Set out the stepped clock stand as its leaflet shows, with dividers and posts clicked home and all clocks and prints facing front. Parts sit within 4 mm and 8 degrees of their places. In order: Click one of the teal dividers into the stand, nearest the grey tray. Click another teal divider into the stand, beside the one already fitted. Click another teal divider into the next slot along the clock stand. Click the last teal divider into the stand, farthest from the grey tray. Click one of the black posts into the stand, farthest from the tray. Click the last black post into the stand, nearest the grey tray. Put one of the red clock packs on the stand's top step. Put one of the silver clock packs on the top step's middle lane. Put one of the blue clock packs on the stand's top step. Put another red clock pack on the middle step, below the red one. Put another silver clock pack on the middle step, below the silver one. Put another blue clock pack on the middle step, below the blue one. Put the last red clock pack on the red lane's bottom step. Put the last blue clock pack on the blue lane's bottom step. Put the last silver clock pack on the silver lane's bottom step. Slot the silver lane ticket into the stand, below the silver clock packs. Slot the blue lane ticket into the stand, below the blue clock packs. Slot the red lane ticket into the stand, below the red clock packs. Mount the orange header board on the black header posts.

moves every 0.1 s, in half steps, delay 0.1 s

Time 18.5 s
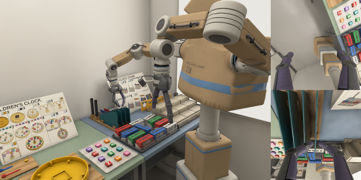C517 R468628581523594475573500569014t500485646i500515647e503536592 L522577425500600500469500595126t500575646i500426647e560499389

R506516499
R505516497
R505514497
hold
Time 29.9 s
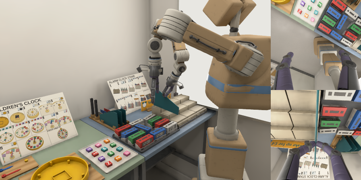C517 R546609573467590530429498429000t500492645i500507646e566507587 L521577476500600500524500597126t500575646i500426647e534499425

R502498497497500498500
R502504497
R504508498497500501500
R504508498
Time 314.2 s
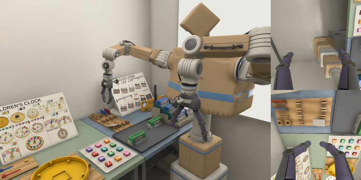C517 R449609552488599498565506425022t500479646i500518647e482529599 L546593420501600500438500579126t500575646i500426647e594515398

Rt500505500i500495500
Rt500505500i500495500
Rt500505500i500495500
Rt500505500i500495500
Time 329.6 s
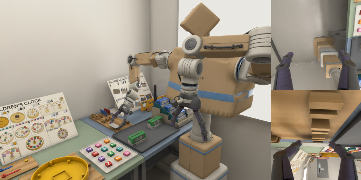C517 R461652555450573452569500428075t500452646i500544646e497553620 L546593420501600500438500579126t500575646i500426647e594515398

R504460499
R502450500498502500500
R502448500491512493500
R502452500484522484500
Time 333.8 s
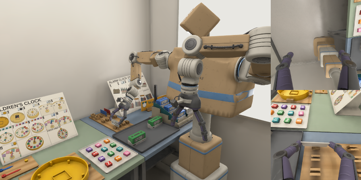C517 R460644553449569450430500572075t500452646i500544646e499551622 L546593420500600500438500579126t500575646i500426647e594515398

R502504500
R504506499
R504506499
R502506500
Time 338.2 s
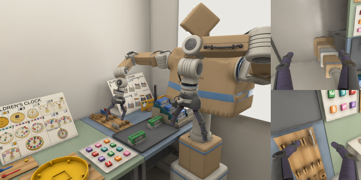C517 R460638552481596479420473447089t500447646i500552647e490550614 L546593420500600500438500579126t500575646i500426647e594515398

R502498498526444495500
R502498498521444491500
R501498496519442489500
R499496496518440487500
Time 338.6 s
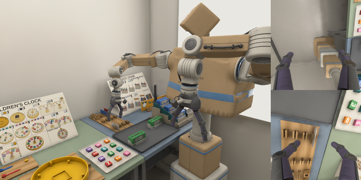C517 R460639552492599488444486418089t500447646i500552647e485552608 L546593420500600500438500579126t500575646i500426647e594515398

R501498496518442487500
R501498496518442487500e466490442
R502498498517442488500e468478442
R500496498513440490500e475478449
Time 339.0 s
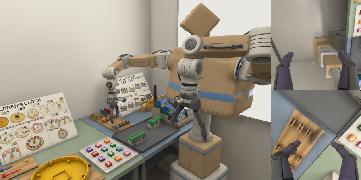C517 R460639552505600502490502401089t500447646i500552647e477551595 L546593420501600500438500579126t500575646i500426647e594516398

R502498498507438491500e480476458
R502498500501440492500e486470470
R502498502499440494500
R502500500499442494500e493486477
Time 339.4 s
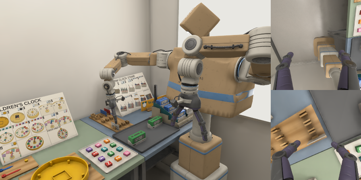C517 R460639552509599507530504405089t500447646i500552647e475547590 L546593420500600500438500579126t500575646i500426647e594515398

R504502499499448492500
R502498498499454494500
R504498499499464496500
R504498499500476498500
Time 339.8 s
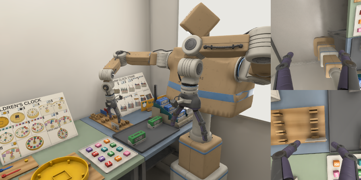C517 R460640551510599510564501423089t500447646i500552647e474545586 L546593420501600500438500579126t500575646i500426647e594515398

R504498499500488498500
hold
hold
hold
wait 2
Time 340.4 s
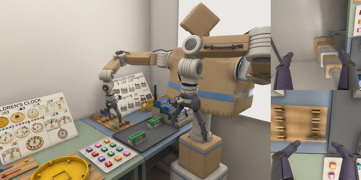C517 R460640551511599511570500428089t500447646i500552647e473545585 L546593420500600500438500579126t500575646i500426647e594515398

hold
R502512500
R500526500
R500528500
R502522500
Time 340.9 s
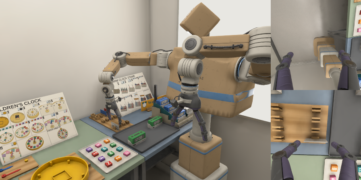C517 R460644551511599511569500428089t500447646i500552647e473546585 L546593420500600500438500579126t500575646i500426647e594515398

R504518499
R504516499
R502510500
hold
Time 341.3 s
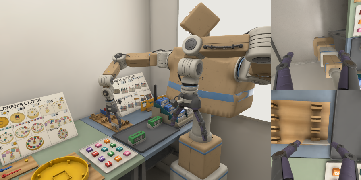C517 R460649551511599511570500428089t500447646i500552647e473549583 L546593420500600500438500579126t500575646i500426647e594515398

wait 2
Rt500504500i500495500
R504496499
Rt500504500i500495500
Ri500495500
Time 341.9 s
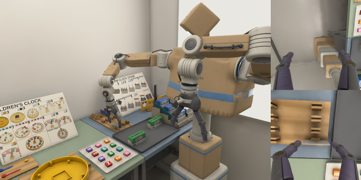C517 R460649551511599511569500428083t500450646i500549647e473549583 L546593420500600500438500579126t500575646i500426647e594515398

Rt500502500i500495500
Rt500497500i500495500
Rt500499500i500498500
Rt500504500i500494500
Rt500509500i500489499
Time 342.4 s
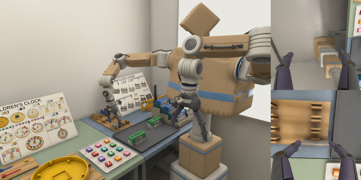C517 R460649551511599511569500428078t500450646i500545647e473549583 L546593420501600500438500579126t500575646i500426647e594515398

Ri500488499
Rt500509500i500486499
hold
Rt500510500
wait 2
R502482500
R502466500
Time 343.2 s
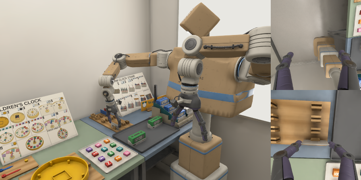C517 R460649551511599511569500428075t500452646i500543646e473549583 L546593420501600500438500579126t500575646i500426647e594515398

R504448499
R504430499e503464508
R504410499e505444507
R504396499500500500500e509432505
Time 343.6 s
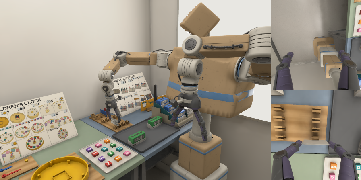C517 R460636551510599510569500428075t500452646i500543646e474541587 L546593420501600500438500579126t500575646i500426647e594515398

R504386499e512424502
R504390501502496498500e516422496
R506410501502480498500e515434488
R508434499502462498500e512448484
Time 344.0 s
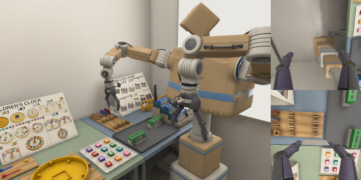C517 R460616551510599510570500429075t500452646i500543646e477528588 L546593420501600500438500579126t500575646i500426647e594515398

R512462500501448496500e506466481
R514484500501438496500e502478484
R512496500501434496500
R512498500501434496500
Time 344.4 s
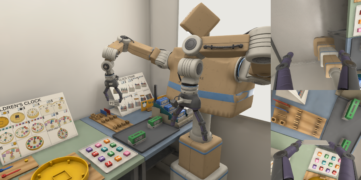C517 R461607552508599513591498458075t500452646i500543646e479520587 L546593420501600500438500579126t500575646i500426647e594515398

R512498498502436498500
R510496497502436498500
R509494495504434497500
R507494495504436497500
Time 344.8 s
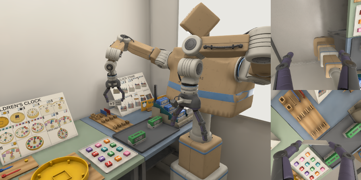C517 R463607551502598518599496514075t500452646i500543646e479519585 L546593420501600500438500579126t500575646i500426647e594515398

R507494495502442498500e503488490
R505494495502452498500e503488492
R506494497502464500500
R506494497500474500500
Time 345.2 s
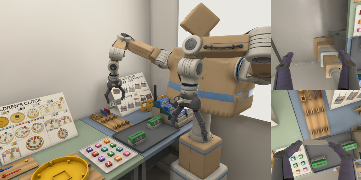C517 R464607550496598519587494549075t500452646i500543646e480517584 L546593420501600500438500579126t500575646i500426647e594515398

R504496499500486500500
R502496500
hold
R504496499
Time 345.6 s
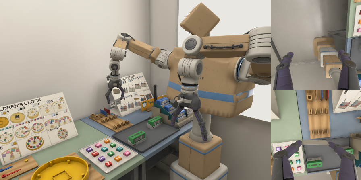C517 R464606550494598519580494560075t500452646i500543646e480516584 L546593420500600500438500579126t500575646i500426647e594515398

hold
B500502496
B500505489
B499509481
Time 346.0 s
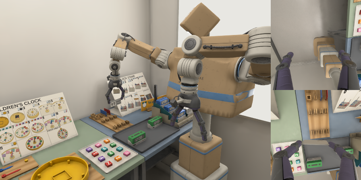C517 R465606551494598519581494558075t500452646i500543646e481516585 L545593420501600500439500579126t500575646i500426647e593515397

B499513473
B499516465
B499519458
B499522450
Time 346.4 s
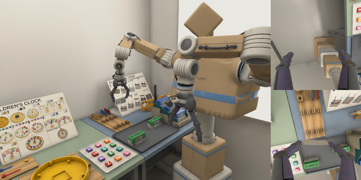C517 R472606557496598519586494551075t500452646i500543646e490516589 L542593420500600500446500584126t500575646i500426647e588515394

B499525444
B499528440
B499531433
B499533429
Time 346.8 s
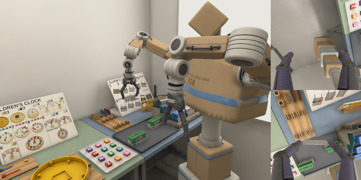C517 R492606570500598520594494533075t500452646i500543646e517516597 L532593421500600500464500593126t500575646i500426647e571515386

B499535424
B499536422
B499537420
B499539417
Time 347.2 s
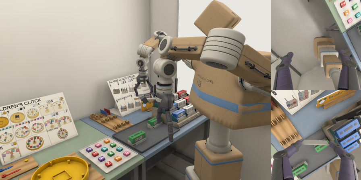C517 R514606578504598519599494513075t500452646i500543646e540516600 L523593424500600500484500599126t500575646i500426647e557515382

B500538417
B500539415
B499538416
B499537420
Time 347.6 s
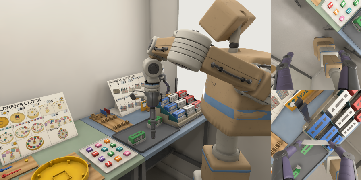C517 R546606581509598517599494485075t500452646i500543646e581516594 L512593431500600500512500599126t500575646i500426647e530515382

B499537421
B499535425
B500532430
B500530433
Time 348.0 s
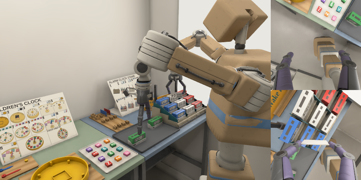C517 R572606577513598515593494463075t500452646i500543646e609517582 L505593439500600500534500594126t500575646i500426647e511515387

B499528439
B499525446
B499523450
B499520457
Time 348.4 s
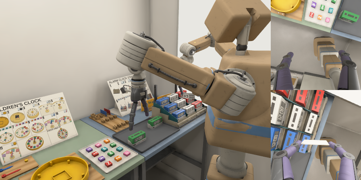C517 R590606571515598513585494448075t500452646i500543646e628517569 L500593446500600499550500587126t500575646i500426647e498515394

B499516465
B499512474
B499509481
B500505489
